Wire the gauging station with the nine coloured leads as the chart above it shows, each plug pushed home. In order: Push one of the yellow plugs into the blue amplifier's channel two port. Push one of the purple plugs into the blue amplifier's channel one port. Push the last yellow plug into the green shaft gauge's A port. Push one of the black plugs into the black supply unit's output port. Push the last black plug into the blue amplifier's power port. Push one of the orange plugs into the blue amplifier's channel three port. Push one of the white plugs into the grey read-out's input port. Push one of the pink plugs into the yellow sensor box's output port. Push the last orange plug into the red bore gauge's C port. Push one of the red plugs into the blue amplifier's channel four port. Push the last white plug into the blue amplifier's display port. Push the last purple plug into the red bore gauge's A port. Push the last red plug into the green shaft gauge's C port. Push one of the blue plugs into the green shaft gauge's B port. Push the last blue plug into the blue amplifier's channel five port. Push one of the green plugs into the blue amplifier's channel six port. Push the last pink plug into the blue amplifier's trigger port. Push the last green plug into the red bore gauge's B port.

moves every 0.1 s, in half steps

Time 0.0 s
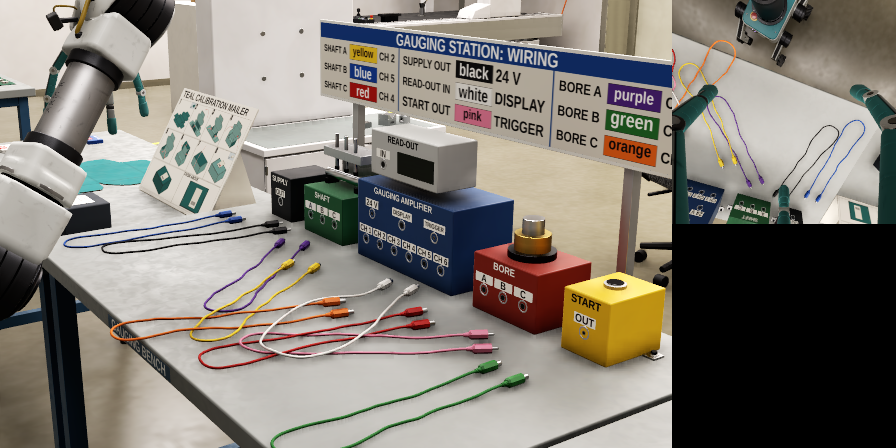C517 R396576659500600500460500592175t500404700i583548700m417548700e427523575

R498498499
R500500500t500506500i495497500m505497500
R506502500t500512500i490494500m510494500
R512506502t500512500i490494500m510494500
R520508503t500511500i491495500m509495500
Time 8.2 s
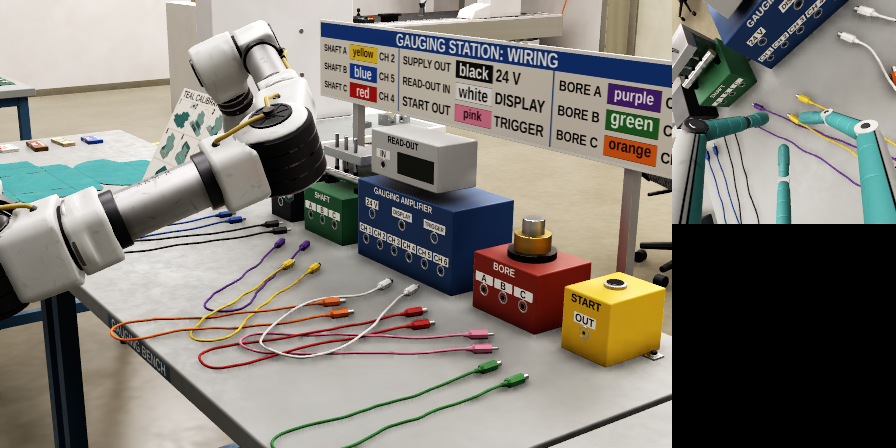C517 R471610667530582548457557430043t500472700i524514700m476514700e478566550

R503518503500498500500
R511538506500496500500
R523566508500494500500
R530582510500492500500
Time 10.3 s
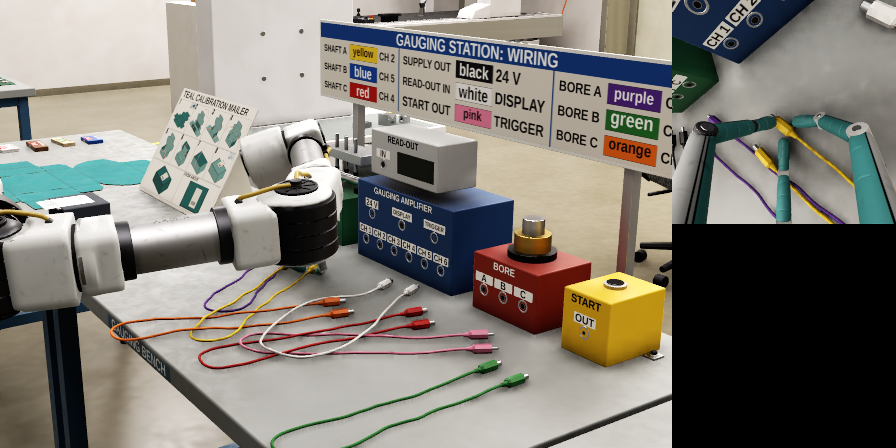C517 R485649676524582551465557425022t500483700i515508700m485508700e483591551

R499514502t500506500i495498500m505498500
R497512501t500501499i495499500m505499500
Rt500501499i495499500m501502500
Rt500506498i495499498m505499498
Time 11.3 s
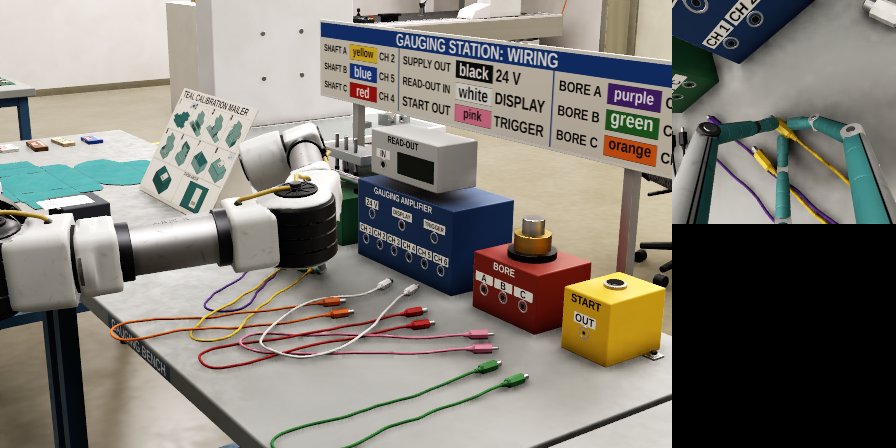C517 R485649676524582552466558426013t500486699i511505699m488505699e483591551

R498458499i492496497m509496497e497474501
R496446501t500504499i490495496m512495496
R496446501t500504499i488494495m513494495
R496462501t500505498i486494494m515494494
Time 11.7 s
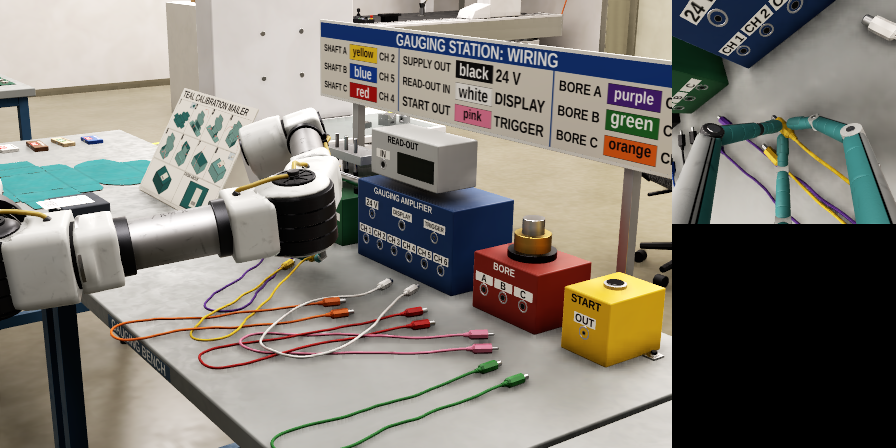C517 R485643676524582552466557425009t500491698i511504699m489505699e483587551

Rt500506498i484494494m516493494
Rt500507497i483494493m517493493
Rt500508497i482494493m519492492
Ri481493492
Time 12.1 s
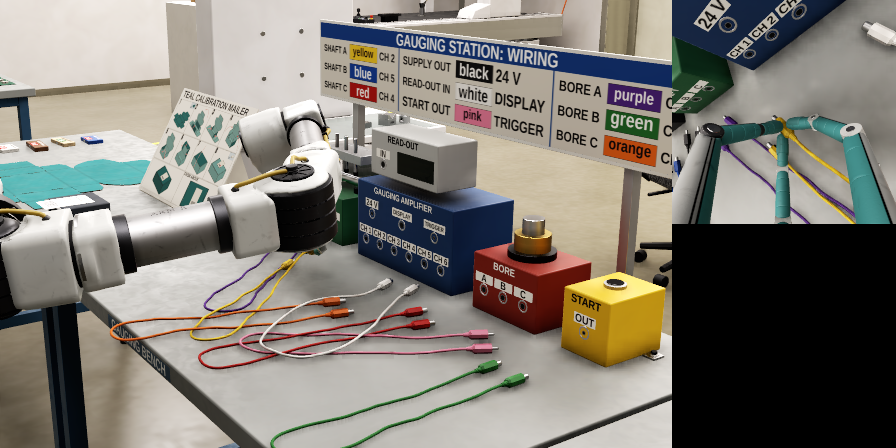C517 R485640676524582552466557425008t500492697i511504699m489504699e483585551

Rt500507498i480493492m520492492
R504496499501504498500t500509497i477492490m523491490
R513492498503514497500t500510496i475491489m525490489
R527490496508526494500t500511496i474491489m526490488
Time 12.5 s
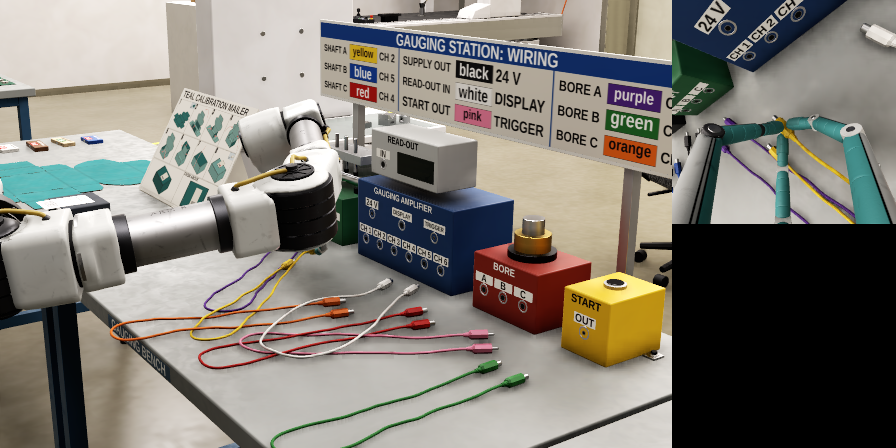C517 R486640676526582551464557426007t500493697i510504698m489504699e483585551

R535492497511536491500i473490488m527490487
R542496499515542488500m528490488
R547498503515546486500t500509497i472490488
R547500509515548486500i472491488m527491488
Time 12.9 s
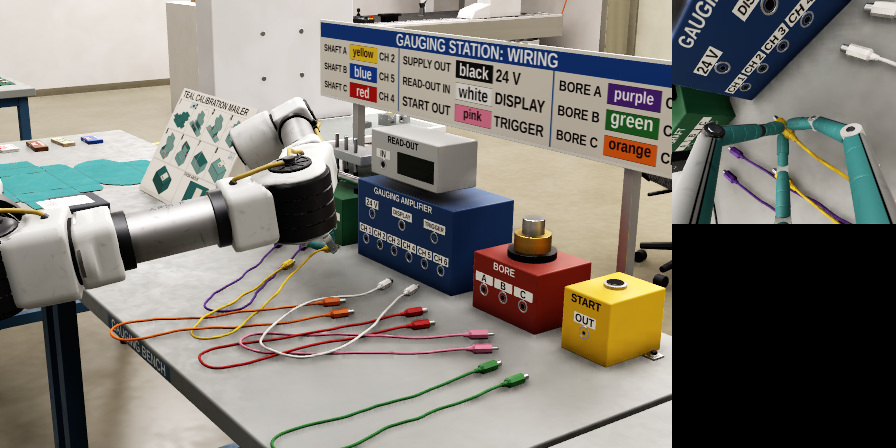C517 R492639675538577550455563437006t500494697i510504699m489504699e482583552

R544502519515548486500i472492488
R539504523513546485500
R532506525513540487500i473492489m527492489
R525506521509530491500
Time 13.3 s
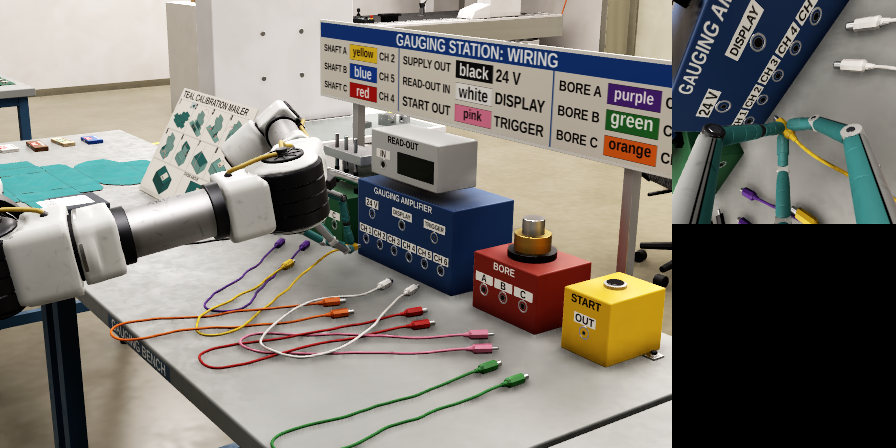C517 R501639677556570544445571456006t500494697i510505699m489505699e479582560

R516504516t500508498i473493489m528493489
Rt500507498i472492488m528492488
R503500503i472493488m528492488
hold
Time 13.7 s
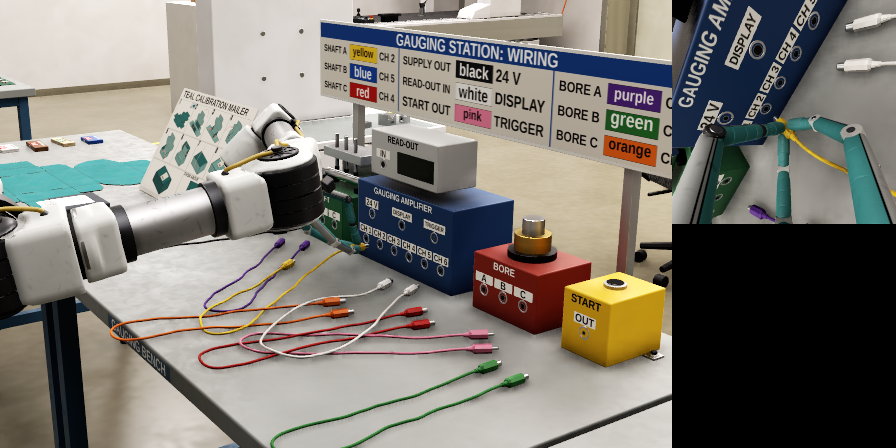C517 R504640680562567540443574464006t500495697i510505699m489506699e478582563

Rt500506498
hold
Rm529493487
R497498501t500505499
R501498504
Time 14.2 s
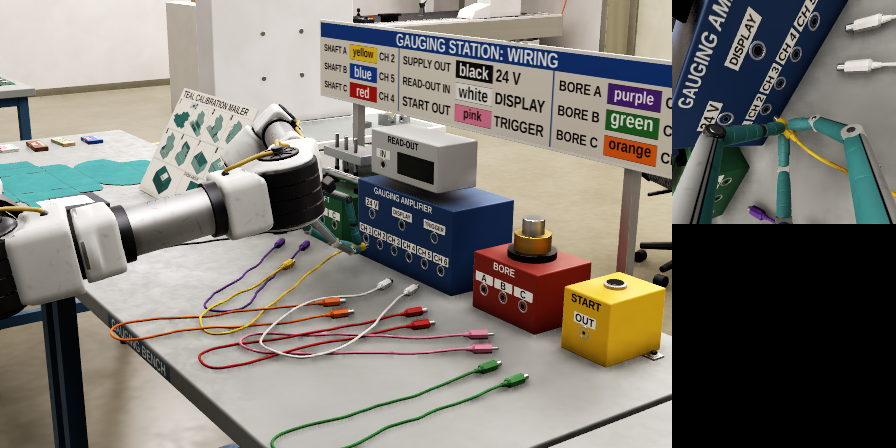C517 R505640680563567540444574464006t500495697i510506699m490506699e478582563

R504498508501500498500i471494488
R509498509501500496500t500505498
R511498512t500504498
R518502516
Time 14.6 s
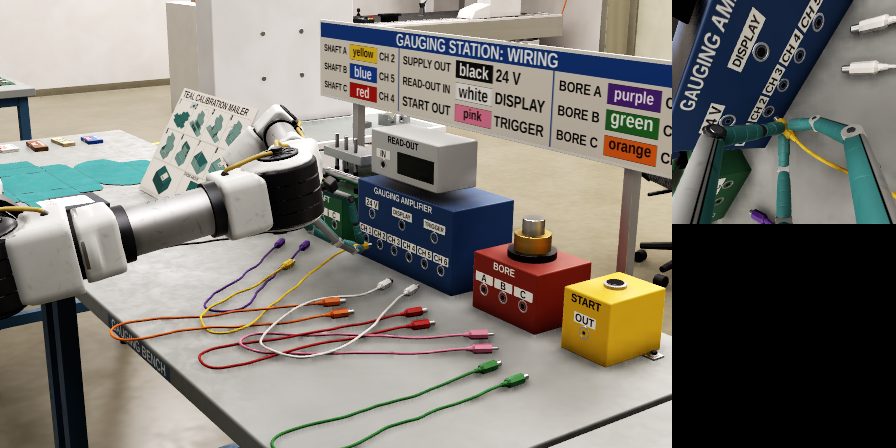C517 R506640681563566541445575465007t500495697i510506699m489506699e478583564

R524506523t500503499m530493487
R522506522
R516504516
R509498511i471494487
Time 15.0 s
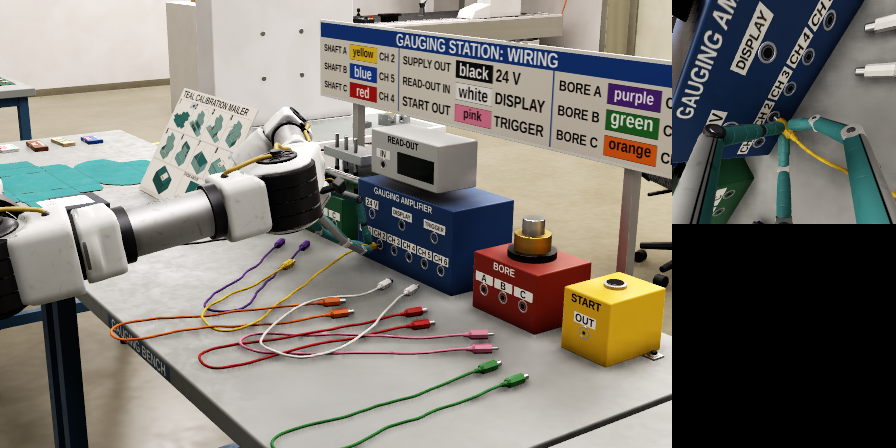C517 R510641684563566540445575465007t500494697i510506699m489506699e477584566

R506496506
R507496504
R507498504
hold
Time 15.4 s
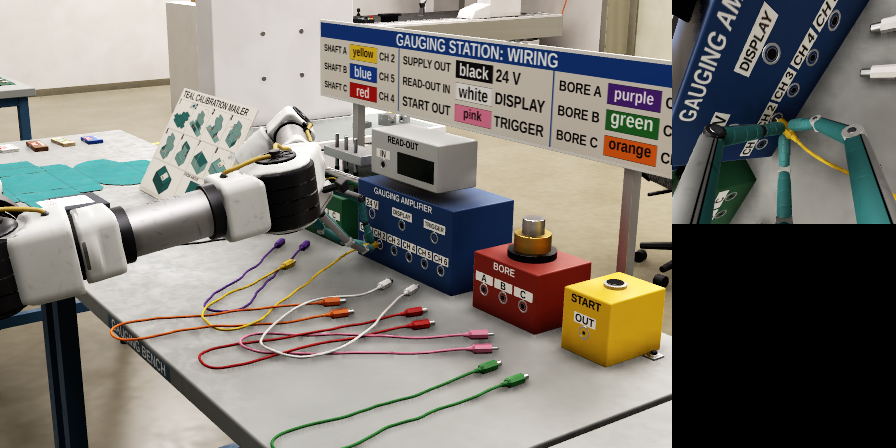C517 R511641685563566541445575465007t500495697i510507699m490507699e477584567

R505498504501500498500
hold
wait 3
Rt500509497i459485478m542485477
R504498501t500510497i457484477m544484476
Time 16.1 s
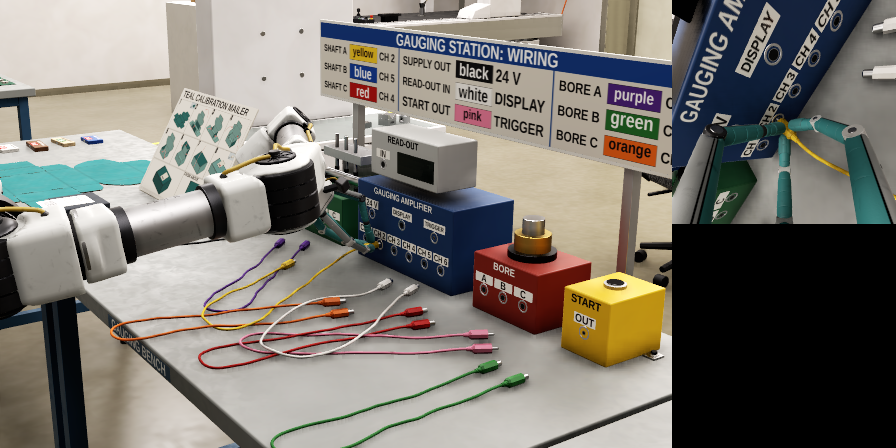C517 R511640685564565541445576465006t500496697i510507698m490507699e477584567

R506498502i457485477m543485477
R509498505i460487480m540486479
R513498506
R518496508t500508497i459487479m541486478
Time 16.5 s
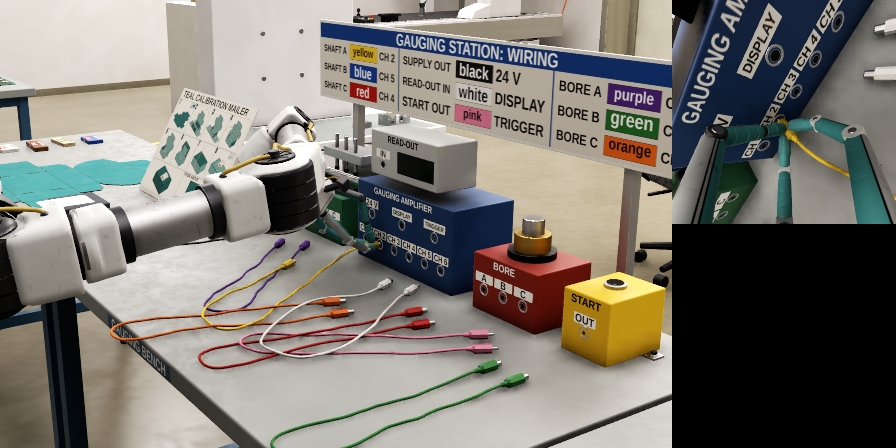C517 R512640685564565541445576465006t500497697i510507698m490507699e477585567

R522498509m541486478
R523498512t500506498m541486478
R516500508
R506500502t500504499
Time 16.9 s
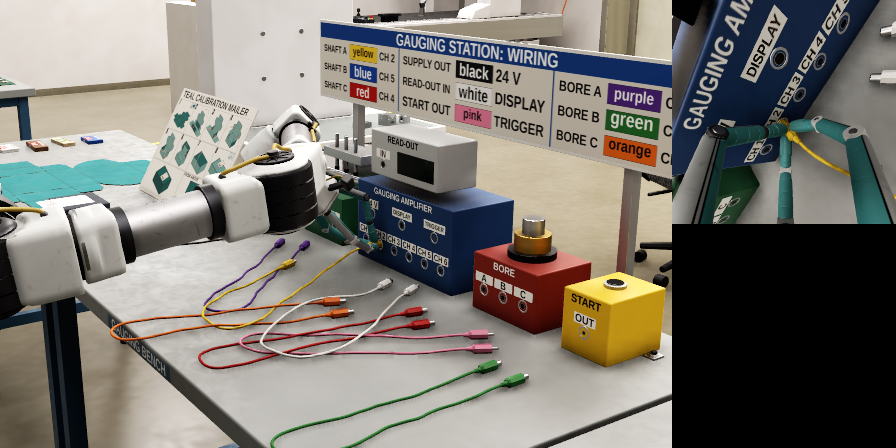C517 R513640686563566541445575464006t500499696i510509698m490509698e476585568

R501500498t500517491i466477482m534477482
R497500497m534478482
Ri466479482
Ri466481482m535481482
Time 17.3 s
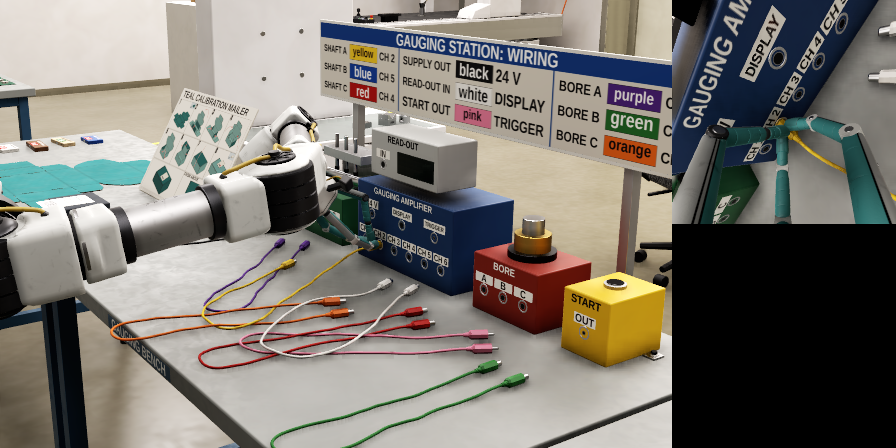C517 R513640686564565541445576465000t500503693i508501697m492499697e477585567

Ri468485483m532487484
Rt500504500i477492489m523493490
Rt500496504i484498495m514501496
Rt500489507i494502499m498513505
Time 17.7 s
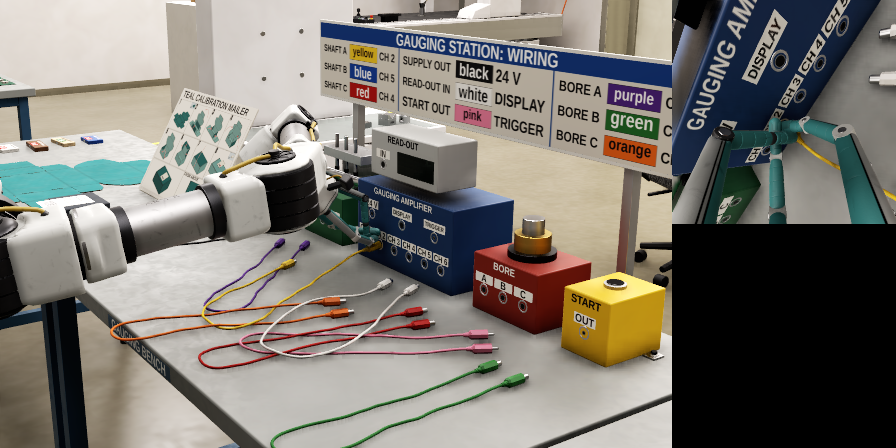C517 R513639686564565541445576465009t500512689i502496695m506485690e477584567

Rt500480510i505508504m488518510
Ri500505503m493515508
Rt500489506i493501499m503509503
R497498501i490499497
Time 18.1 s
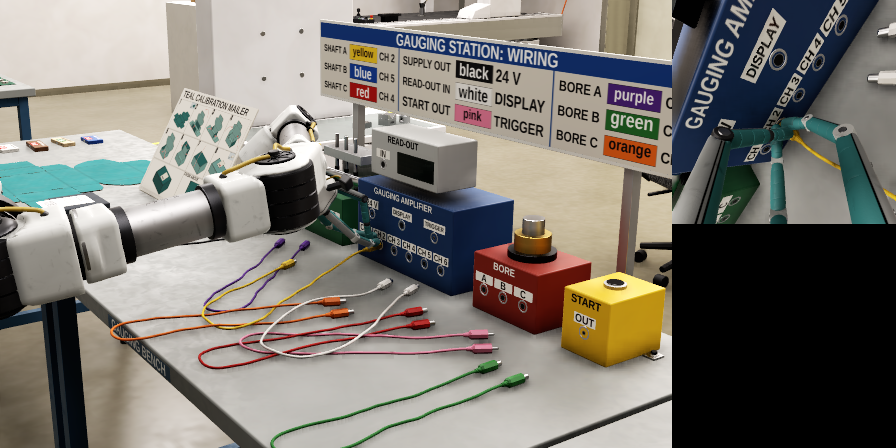C517 R513640685564565541445576465002t500506694i507498699m497491697e477585567

hold
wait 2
Rt500495503i489499496m508506499
Rm506502499
Rt500490504i493502497m502505500
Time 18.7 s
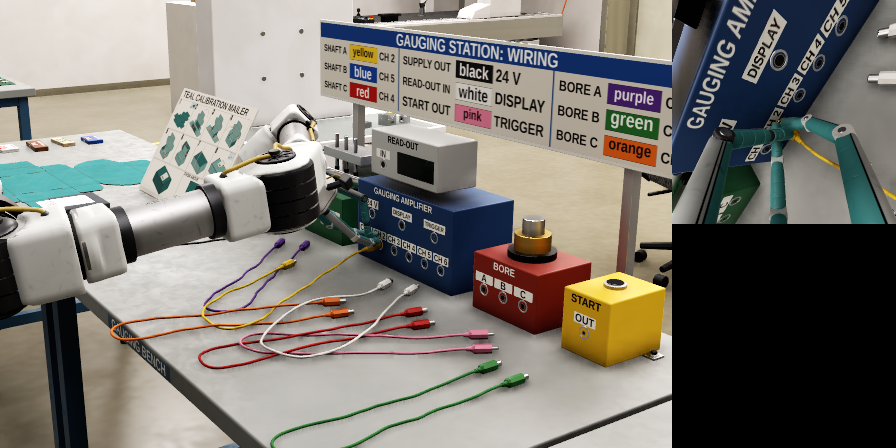C517 R513639685564565541445576465003t500507694i506498699m498490697e477584567

Rt500478505i505508499m489512502
Rt500468505i515514500m478518503
Rt500466506i517516501m477520504
Ri512509501m489515501
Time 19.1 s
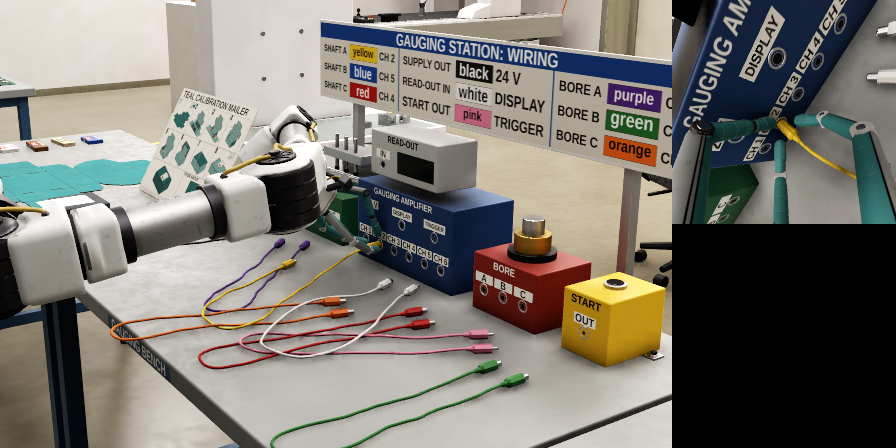C517 R512640685564565541445576465033t500481698i522512699m477508700e477585567

Rt500488502
Rt500488502
Rt500486502
Rt500485502
Rt500484503
R504496501t500484503
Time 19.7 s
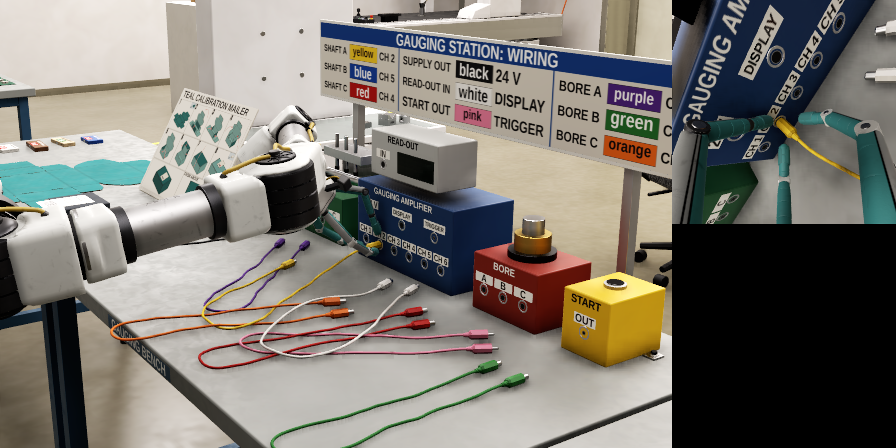C517 R512640685564565541445576465039t500478698i524514700m476514699e477585567

R502494501t500483503
R498486499t500482503
R493476496t500481503
R483460488500494500500t500482503
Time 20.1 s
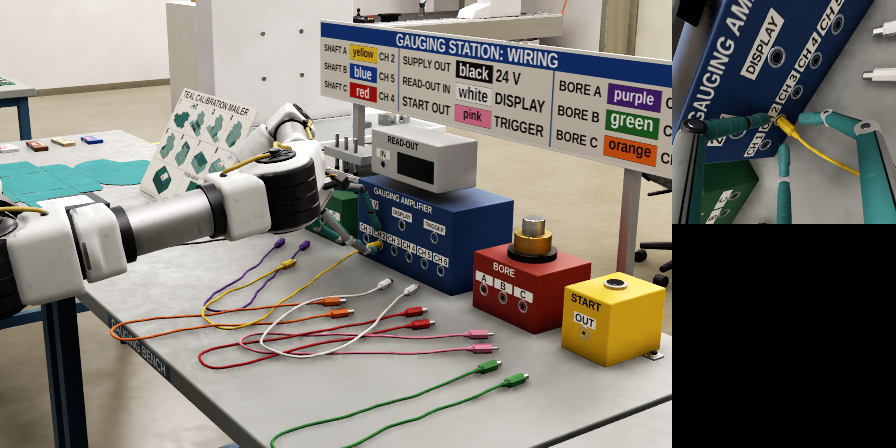C517 R511638684564565541445576465043t500471699i524514700m476514699e477584567

R470444482497486501500t500484503
R446446486492476504500
R416460499489466507500t500495501
R391482523487460508500t500509499
